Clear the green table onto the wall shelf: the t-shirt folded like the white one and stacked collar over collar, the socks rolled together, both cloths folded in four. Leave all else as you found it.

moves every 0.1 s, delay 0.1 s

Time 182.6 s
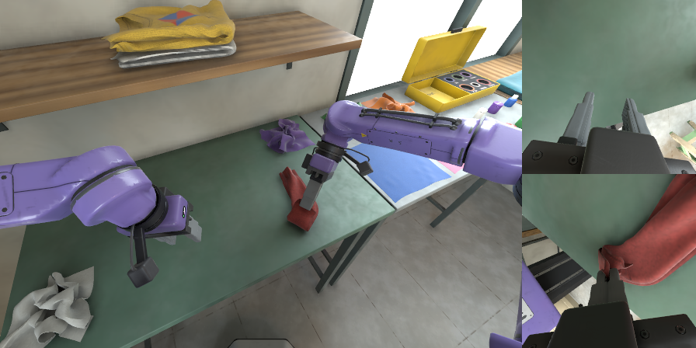C548 R530620329466577446541564565004e598555295 L465605301514597520599485504041e380544258 E500548

R505511509497500502500
R504509506498500502500
hold
hold
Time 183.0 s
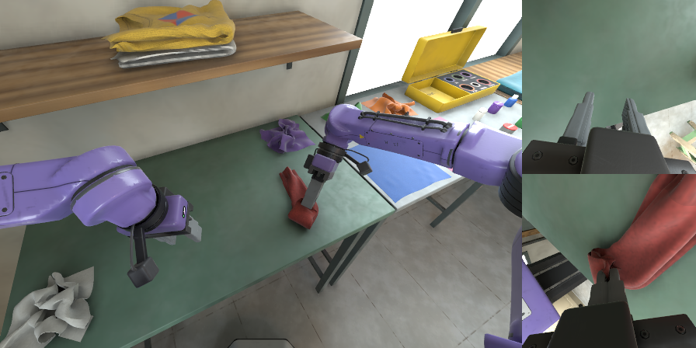C549 R531623331464574444540567563004e597557296 L465605301514597520599485504041e380544258 E500548

hold
hold
R501499502500500500518
R502498504500500500520
R503497505
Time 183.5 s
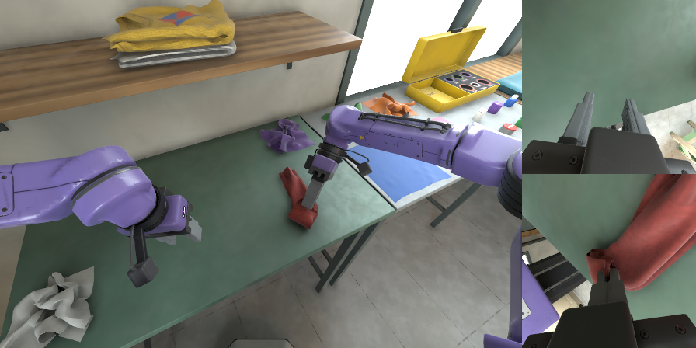C548 R532623331464574444540567562021e597558296 L465605301514597520599485504041e380544258 E500548

R503497505
R503496505
R503496505
hold
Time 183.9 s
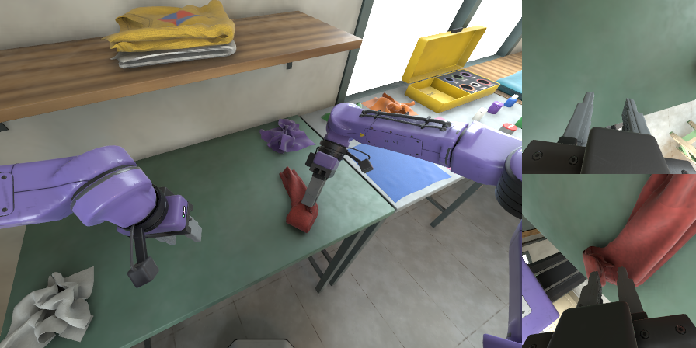C548 R532623333464574443540567562024e597558297 L465605301514597520599485504041e380544258 E500548

R502499502500500500503
R501500501500500500503
hold
hold
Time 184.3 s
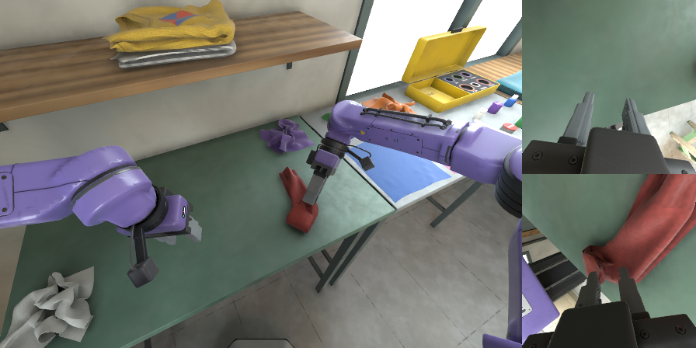C548 R533622334464574443540567562027e596558297 L465605301514597520599485504041e380544258 E500548

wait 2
L508500502499497499500
L516501504498493497500
L527502507497489496500
L535502510496486495500
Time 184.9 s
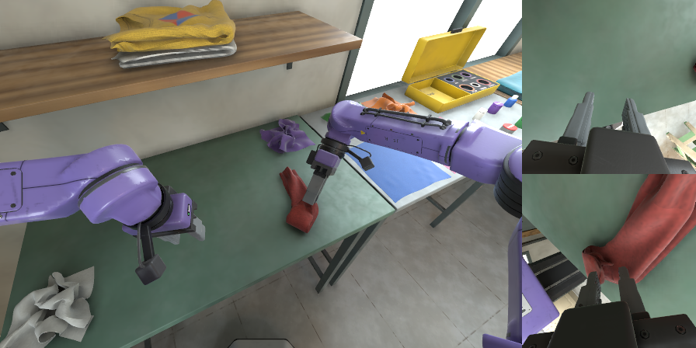C548 R533622334464574444540567563027e596558297 L468605301515597519598484509041e382543260 E500548

L540503511496484494500
L542503512496483493500
L543504512496482493500
L543504512495482493500
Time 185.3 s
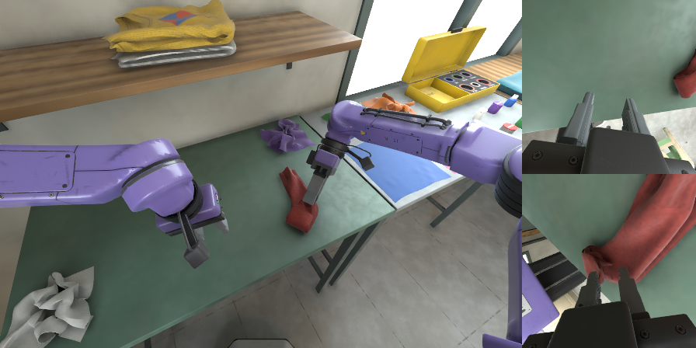C548 R533622334464574444540567563027e596558297 L479606305517597518594479526041e390537269 E500548

L544505512495482493500
L544505512495482493500
L544505512496482493500
L544506513496482493500
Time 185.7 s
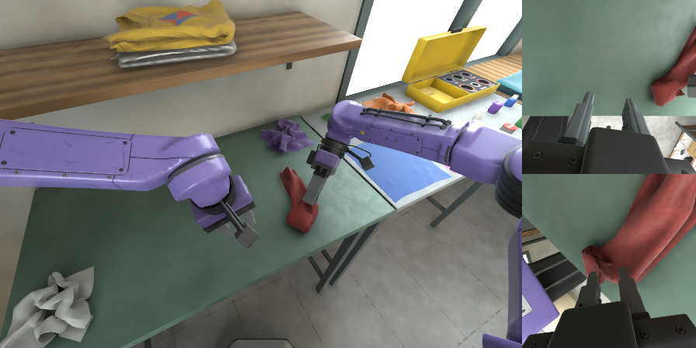C549 R533622334464574444540567563027e596558297 L494608309520597516585475547041e404535281 E500548

L545506513498481495500
L546506513499480497500
L548506513500480498500
L548507514500480499500e555494516
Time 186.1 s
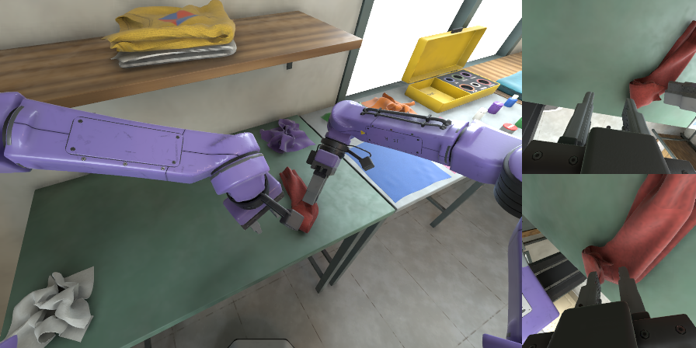C549 R533622334464574444540567562027e596558297 L508610313520596518572473564041e418534288 E500548

L546508514501480499500
L541510513501480499500
L533515512500483500500
L525520511499487500500
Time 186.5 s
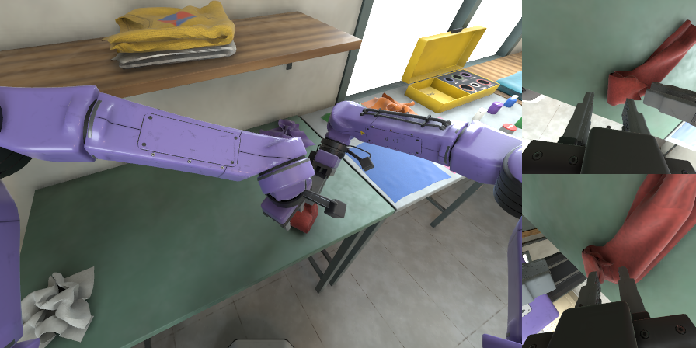C548 R533622334464574444540567562027e596558297 L521613317516596522557473577041e434533292 E500548

L516524511498492501500
L510525510498496501500
L504519507
hold
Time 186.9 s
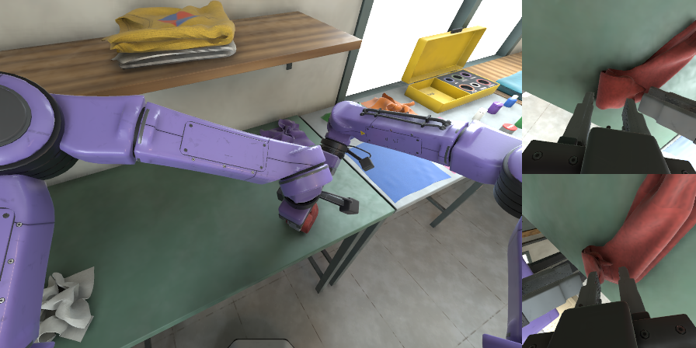C549 R533622334464574444540567562027e596558297 L526620321513597520552476582041e441537295 E500548

L500504501
L500501500
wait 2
R501495503 L500503501
R502489506500500500503 L500505501499500501500
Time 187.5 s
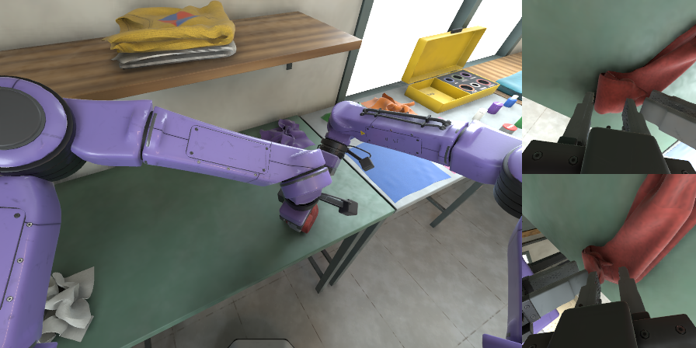C549 R533622334464574443540567562027e596558297 L526622321513597520552476582041e441538295 E500548

R504484509e497498501 L499507502
R507482510e498497500 L499508502
R509483509502502498500e503496497 L499508502499500501500
R512484508505504497504e508489492 L500508501499500501500
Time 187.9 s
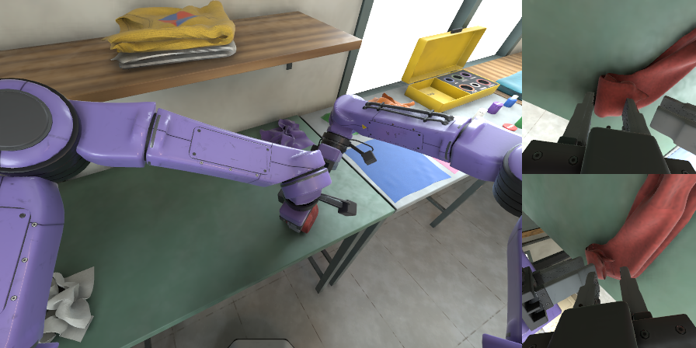C549 R534618336464574444540567563030e596557297 L526624321512597520552477582041e442539296 E500548

R514485507508505496500e513487488 L500507500499500501500
R516486508510506496500 L500506499499500501500
R518487508511506495500 L500505499499500501500
R520488509512507495504 L500505500
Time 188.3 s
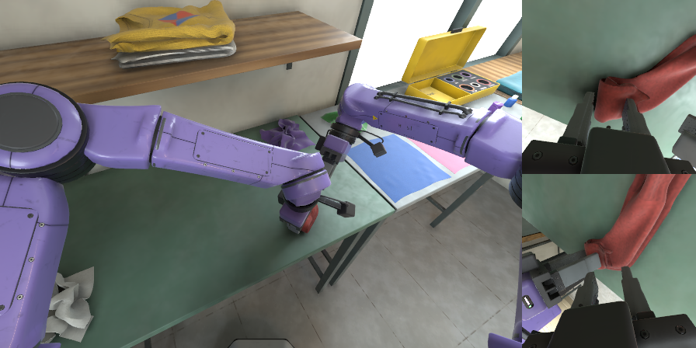C548 R539613339464580452546560565034e600553293 L526626322511598518553478582041e443540297 E500548

R521489510512507495500 L500505500498500501500
R522490510512507495500 L500504500
R522493510511506495500 L500503500
R520494509509506496500
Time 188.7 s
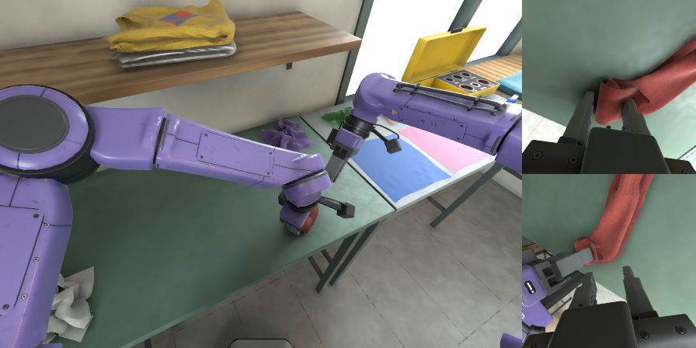C548 R545610342465587465554549569038e605549288 L526627322510598517553480583041e444541297 E500548

R514496507506504497500
R508498504503502499503
hold
hold
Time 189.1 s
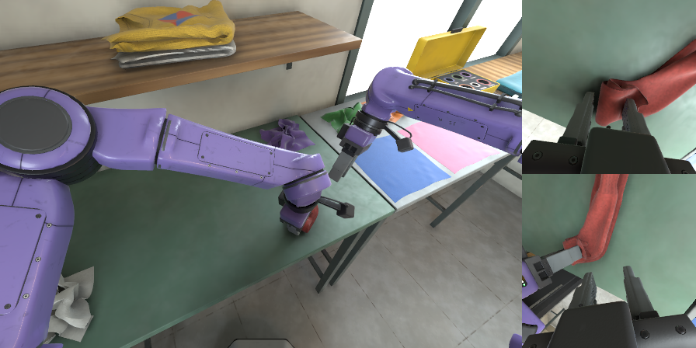C548 R550609344466590473558543569041e607548286 L526627322510598517553480583041e444541297 E500548

R500500500
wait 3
L500501500
L500503500
L500505500
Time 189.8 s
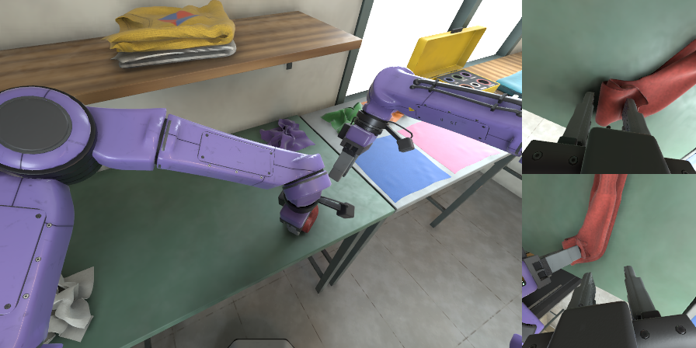C548 R550609344466590473558543569041e607548286 L526628322510598517553480583041e444541297 E500548

L500505500
L500505500
hold
L500502500
hold
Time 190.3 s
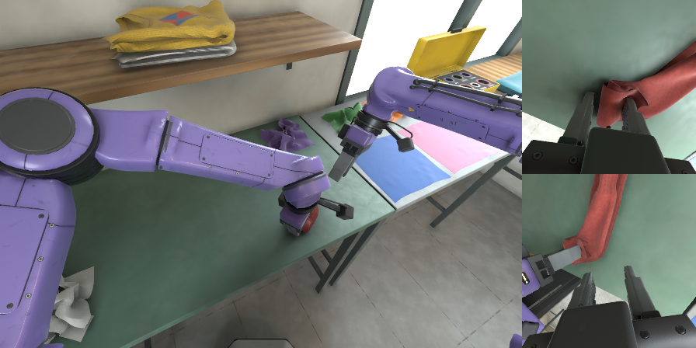C548 R550609344466590473558543569041e608548286 L526629322510598517553480583041e444542298 E500548

hold
hold
L500502500500500500483
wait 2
L500502500499500500497
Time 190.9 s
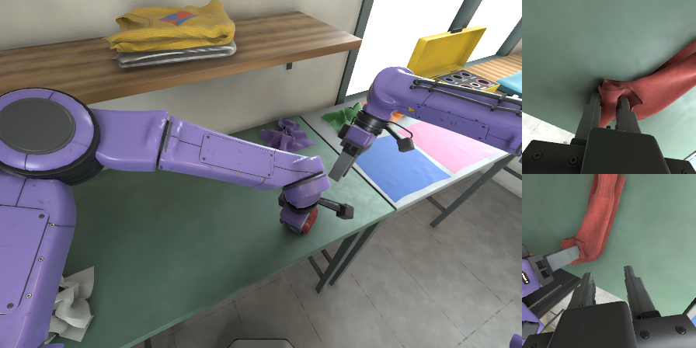C548 R550609344466590473558543569041e607548286 L526629322511598517553480583024e444542298 E500548

hold
L499502499
L499502499500500501490
L499502499500500501490
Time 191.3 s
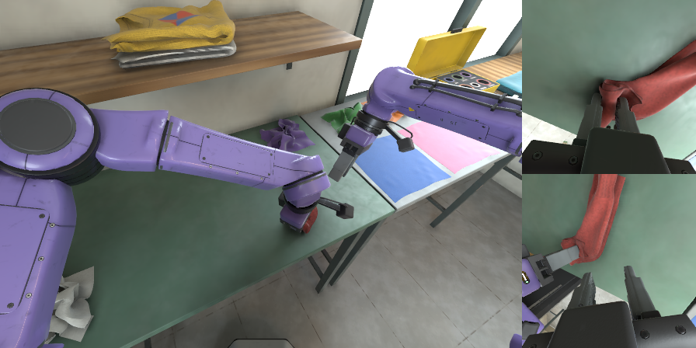C548 R550609344466590473558543569041e607548286 L526629322511598516553480583013e444542298 E500548

L499502499500500501494
L499502499499500500494
hold
L500503500
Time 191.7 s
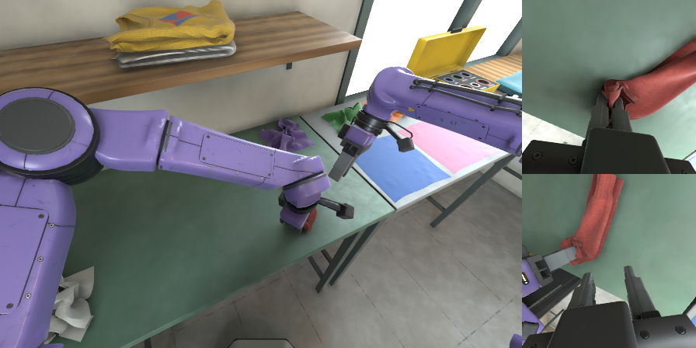C548 R550609344466590473558543569041e607548286 L526628322510598517553480583008e444542298 E500548

hold
L500502500
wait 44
L497501497499503501500
L494499495499506502500
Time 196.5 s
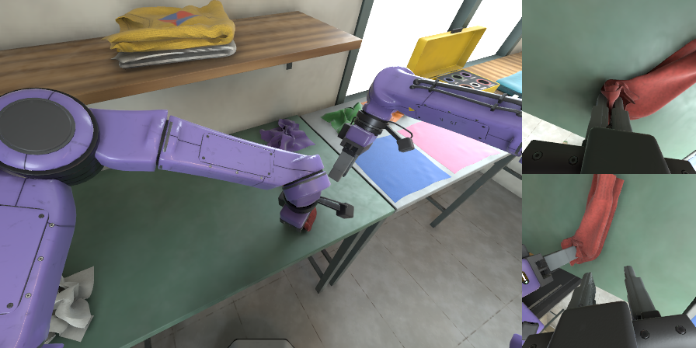C548 R550609344466590473558543569041e607548286 L526628322511598516553481583008e444542298 E500548

L490496493498509503500
L486494491497512503500
L483494490496515503500
L481495490497516503500
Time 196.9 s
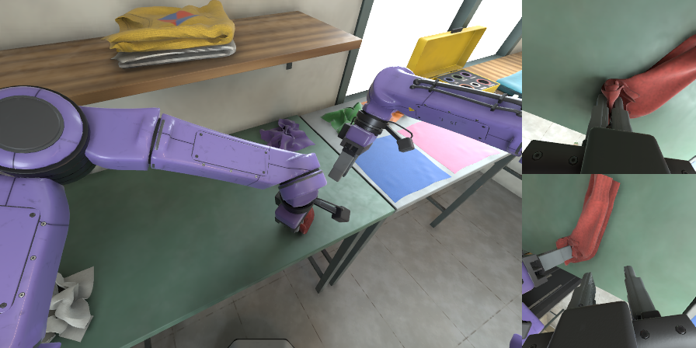C548 R550609344466590473558543569041e607548286 L522627319510599513562484576008e440541297 E500548

L479496491497517503500
L478498491498517503500
L477499493498517502500
L475499493498518502500
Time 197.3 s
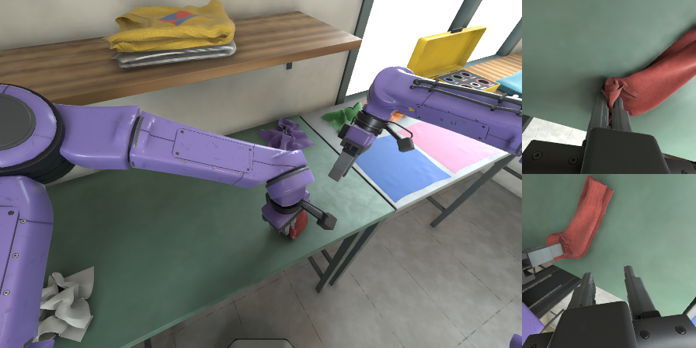C548 R550609344466590473558543569041e607548286 L516626317509599509576488564008e434540296 E500548

L474499494498518502500
L473499495499518502500
L473500496499517502500
L472500496499517502500
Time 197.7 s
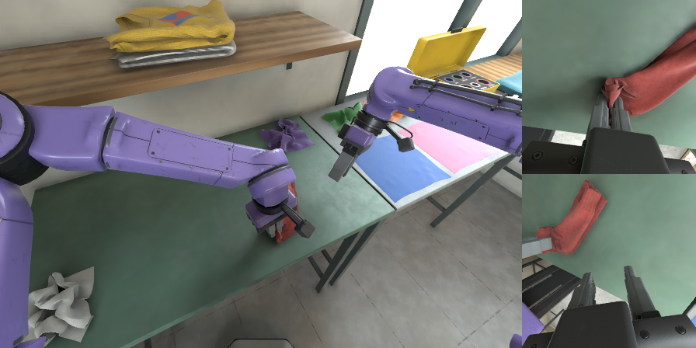C548 R550609344466590473558543569041e607548286 L507626315508599506587490549008e427540295 E500548

L472500496499517503500
L472500496499517503500
L472500496499516503500
L471500497499515503500
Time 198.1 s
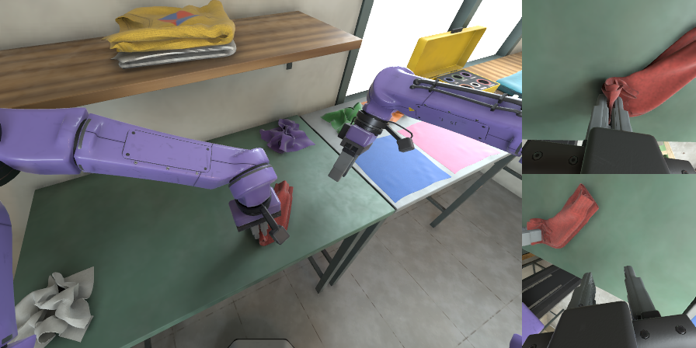C548 R550609344466590473558543569041e608548286 L500626314507600504594492534008e421540293 E500548

L471500497499515503500
L470500498499514503500
L469500498499514503500
L469500499499513503500
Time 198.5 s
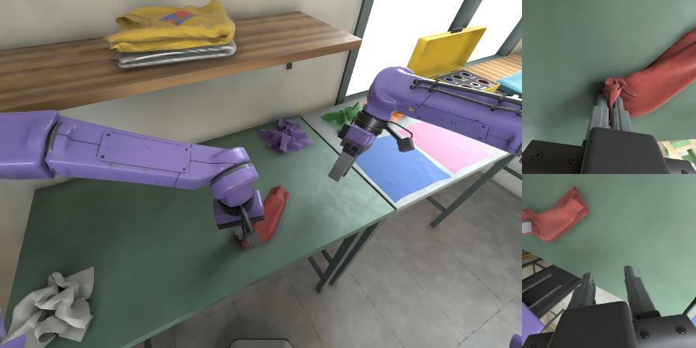C548 R550609344466590473558543569041e607548286 L490626313504600502598496518008e413539290 E500548

L468500500500513502500
L468500501500513503500
L467500501500513503500
L468500502499513503500
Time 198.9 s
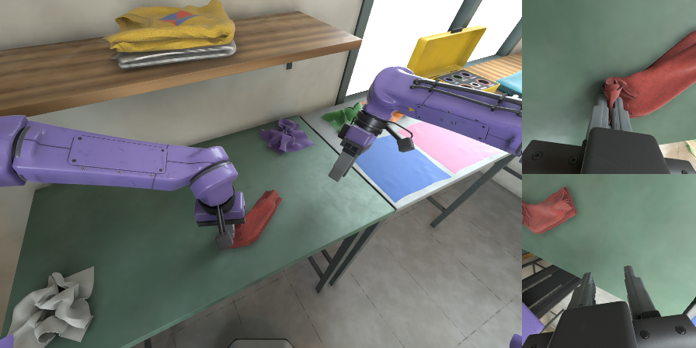C548 R550609344466590473558543569041e608548286 L480626313502600501600498504008e406539286 E500548

L472500501499512502500
L478500501499509502500
L486500501
L493500500500503501500
